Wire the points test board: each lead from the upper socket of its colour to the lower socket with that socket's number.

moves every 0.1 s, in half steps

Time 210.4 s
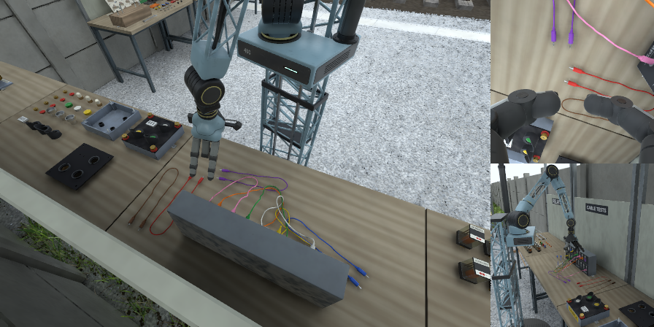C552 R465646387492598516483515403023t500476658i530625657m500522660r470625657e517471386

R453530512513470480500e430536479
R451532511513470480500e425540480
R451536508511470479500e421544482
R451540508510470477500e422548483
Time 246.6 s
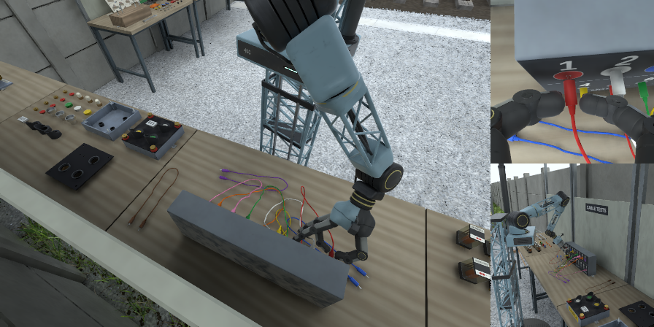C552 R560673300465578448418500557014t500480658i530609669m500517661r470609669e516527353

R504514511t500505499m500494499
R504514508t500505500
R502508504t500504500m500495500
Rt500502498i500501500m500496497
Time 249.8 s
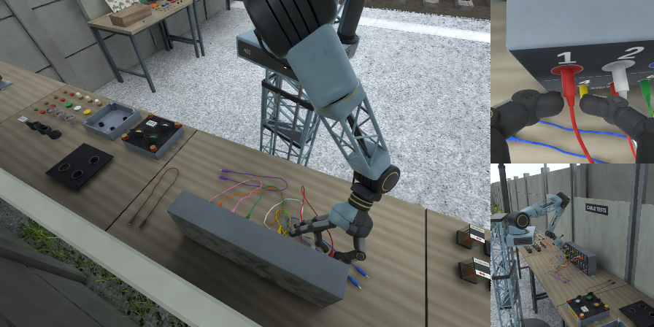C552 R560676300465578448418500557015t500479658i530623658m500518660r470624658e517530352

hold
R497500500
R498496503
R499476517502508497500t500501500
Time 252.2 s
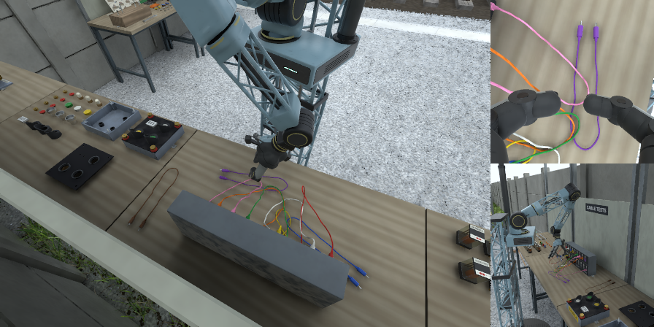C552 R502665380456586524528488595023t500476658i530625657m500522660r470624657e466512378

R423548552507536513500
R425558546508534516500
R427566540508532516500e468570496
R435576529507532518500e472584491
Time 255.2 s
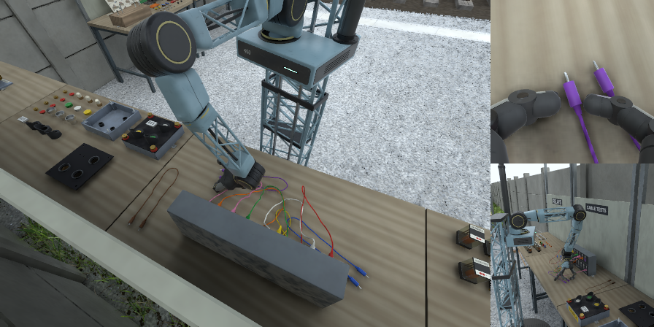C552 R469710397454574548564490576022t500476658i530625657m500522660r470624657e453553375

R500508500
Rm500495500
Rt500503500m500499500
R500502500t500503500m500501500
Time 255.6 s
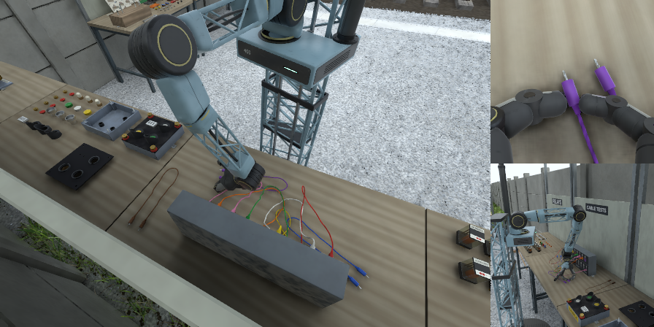C552 R469710397454574548564490576011t500482658i530625657m500517660r470625656e453554375

Rt500503500
Rt500504500
Rt500499500
Rt500501498i500498502m500494497r500497503
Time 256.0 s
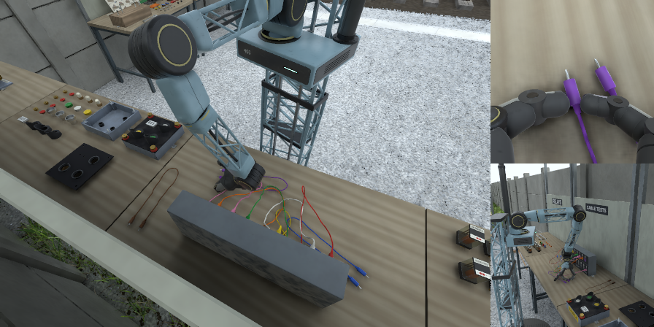C552 R469711396454574548564490576010t500485658i530625657m500519660r470625656e453554375

R500498500i500496503r500495504
R501492498t500502499m500494498r500494505
R501482498t500502499i500497502m500497499r500493506
R505474496t500503499i500496504m500497499r500495504
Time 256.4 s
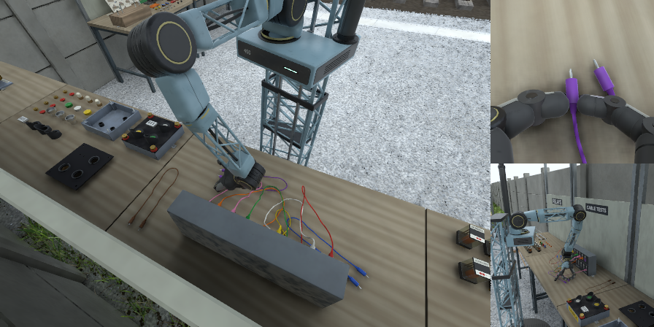C552 R469709396454574548564490576007t500485657i530620660m500515659r470620661e453553375

R509468494t500504498i500495504m500496498r500495504
R510460493i500493506m500495498r500493505
R509456492t500505498i500494505m500494498r500492506e498464506
R505470496t500505497i500493505m500493497r500492505
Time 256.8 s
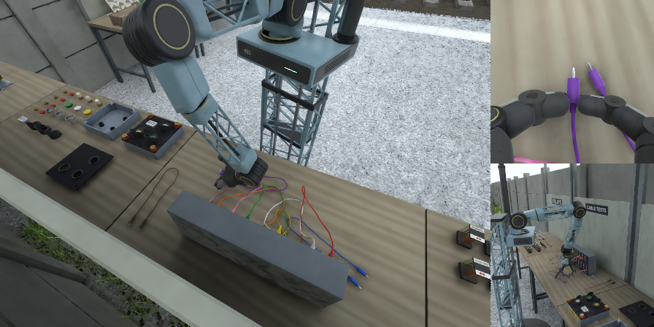C552 R471701395454574548564491576007t500485657i530615665m500515659r470613666e454546376

Ri500496503m500492497r500492505
R500500500t500506497m500490496r500493504
Ri500497502m500490495r500492505
R500496500500498500500t500507496m500489494r500492504
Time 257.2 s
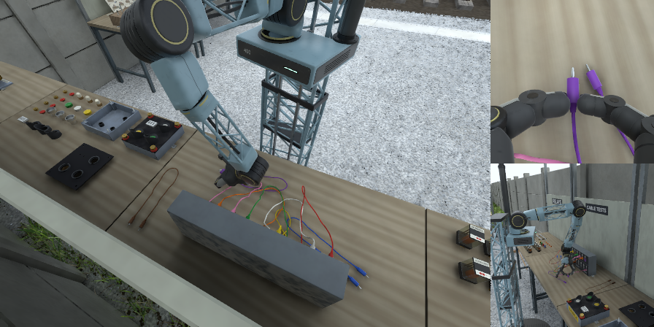C552 R472699395454574548564490576006t500485658i530611668m500515660r470604672e453544376

R498484496500490500500t500508496m500488494r500493504
R499466492500480500500i500496502r500495502
R501446483501470498500i500496502r500496502
R501432476501464498500
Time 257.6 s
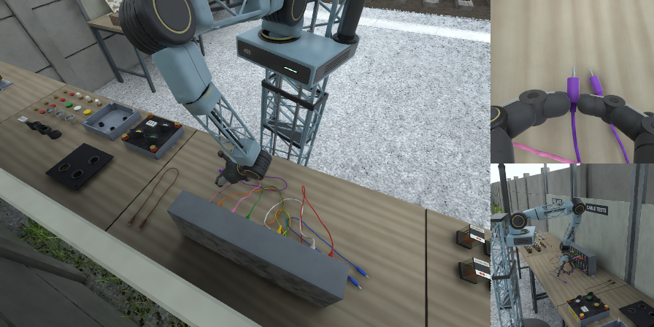C552 R471693392448575542553490584006t500486658i530605671m500515660r470597675e457537375

R503424470501462498500t500508495i500495503m500487493r500498501
R507422465501462498500i500494503m500488493
R512426461502462501500m500487493
R515432461502462501500t500510493i500497501m500484491e536434502
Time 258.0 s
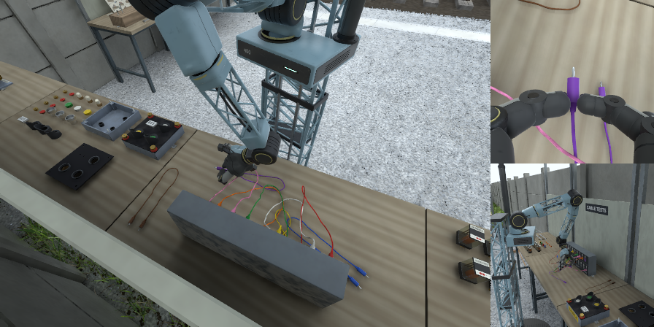C552 R473676385439575526527489596006t500486658i530599675m500515660r470595676e464521375

R519438459501462498500t500512492i500497501m500482489
R520444460501462498500m500481489
R522452461503462500500t500513492m500480488r500501499
R523462460502462501500i500501500m500479488r500503499
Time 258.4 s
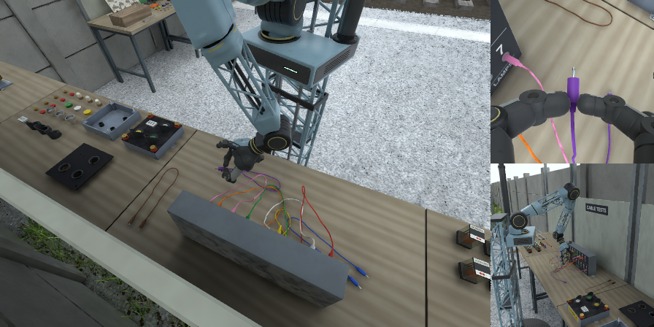C552 R477664376435575509499487599006t500486658i530597675m500515660r470595676e472508376

R523474460500462500500t500514491i500502499m500479487
R522484461501462498500m500478487r500503499
R522496461503460500500t500515490
R522508461502460501500t500516489m500477486
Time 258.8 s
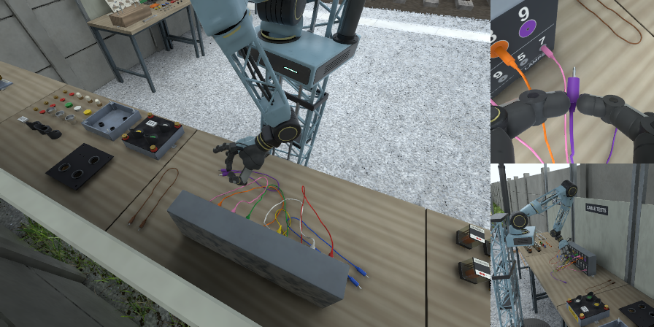C552 R482660367435575491470486594006t500485659i530598675m500515660r470598675e478503375

R519524462500462500500i500499500m500477485r500499500
R515536464501462498500
R511552466503462500500t500517488i500498501m500476484r500498501
R508568466502462501500e489566471
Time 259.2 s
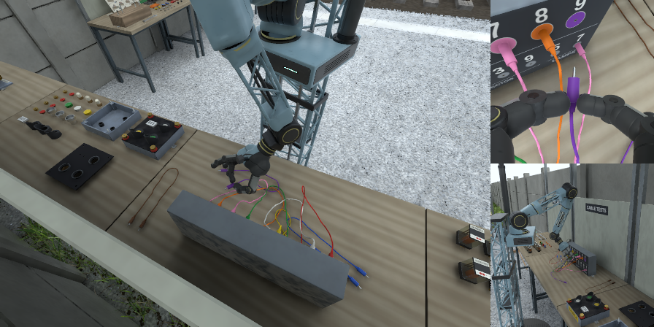C552 R486668358440576474445484582006t500486659i530597675m500515660r470597675e480510370

R504582465500460500500i500498501m500475484r500498501e483582472
R496592466500462500500
R490590470500466500500
R488582473501470498500
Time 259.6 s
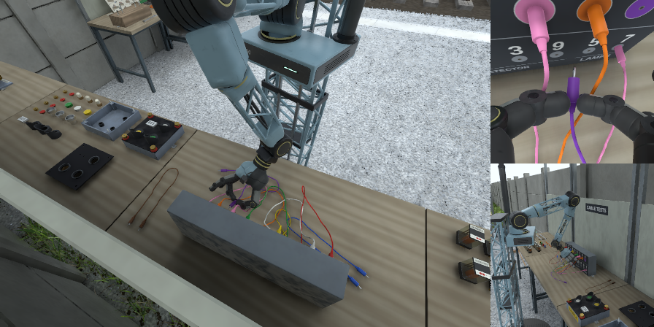C552 R486686350448576460425483564006t500486659i530595676m500515660r470595676e477528364

R485566473501474498500
R483548477500480500500
R487524487
R495508496498496499500t500516489i500499501m500476485r500499500
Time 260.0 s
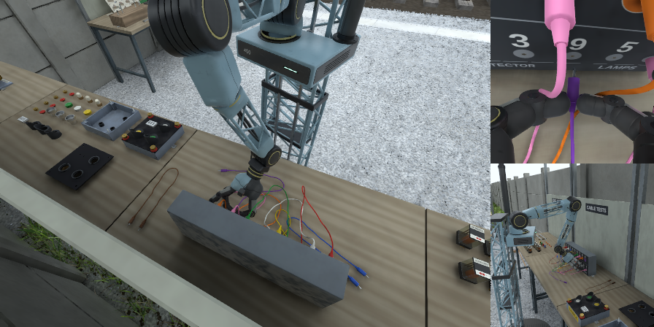C552 R483697345455576453417482552006t500486659i530595676m500515660r470595676e475536364

Rt500513492i500496502m500481489r500496501
Rt500509494i500495502m500486493r500495502
R500500500i500497501m500487493r500498501
Ri500500499r500501500
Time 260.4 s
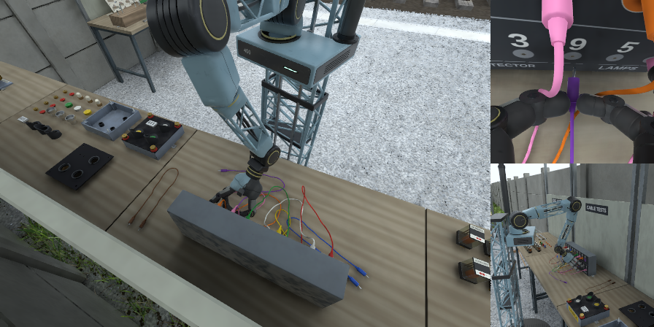C552 R483697345455576453416483552006t500485659i530591678m500515660r470591677e474537364

Ri500502499
R498500499
R498498493503500500500
R496498489504500498500
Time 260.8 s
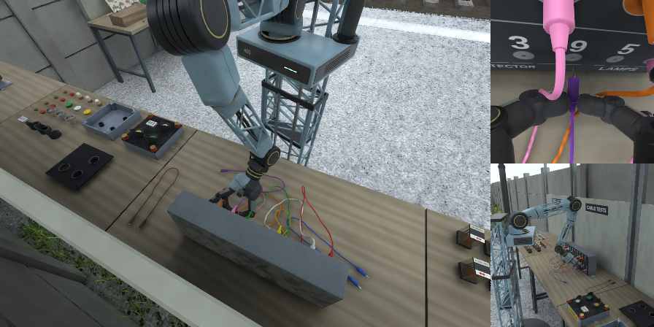C552 R483697345456577454416483552006t500485659i530593677m500515660r470593677e474536364

R495498486
R494498488501500498500i500501500r500502499
R496498489
R496500492
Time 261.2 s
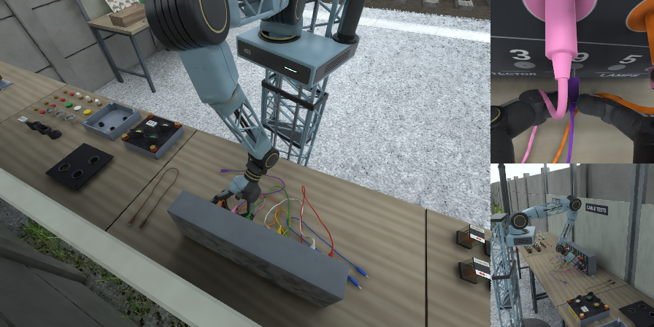C552 R482696342456577454416483551006t500485659i530594676m500515660r470594676e474534364

R496500495
R495500494500502500500
R495500494500506500500
R494500495499508502500t500510494m500486492
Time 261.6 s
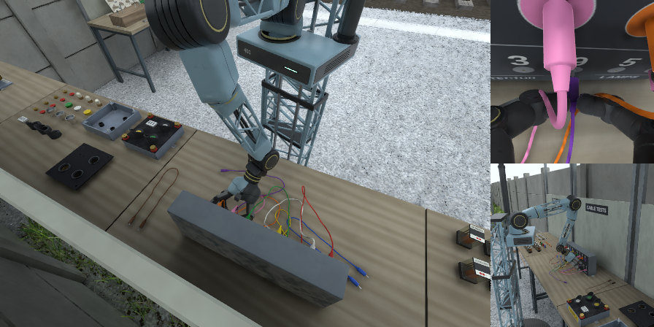C552 R481696341455577455417483554006t500486658i530594676m500515660r470595676e474534364

Rt500511493m500483490
Rt500513492m500480488
R500500500t500514491m500478487
R500500500500498500500t500516490m500476485
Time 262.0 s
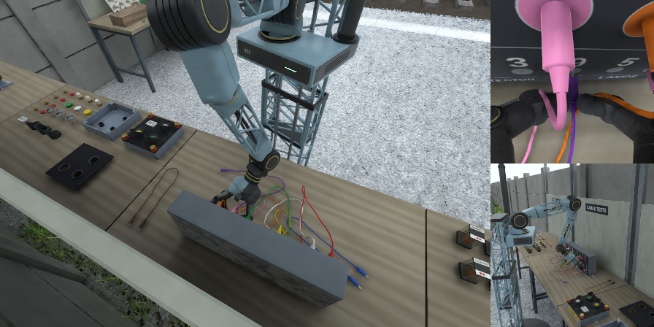C552 R481696341454577456418483555006t500486659i530594676m500515661r470595676e475534364

hold
hold
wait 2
R497500498m500475484
R495500494t500519487m500472481
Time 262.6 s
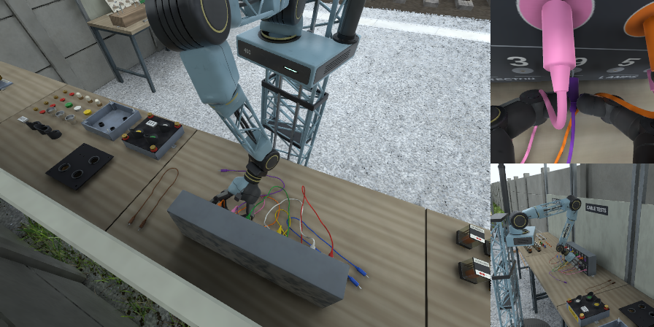C552 R481696341455577455418483554006t500486659i530594676m500515661r470595676e474534364

R492500491500502500500m500471480
R490500490
R489500489
R492500491499502502500t500513491i500508496m500478486r500508496
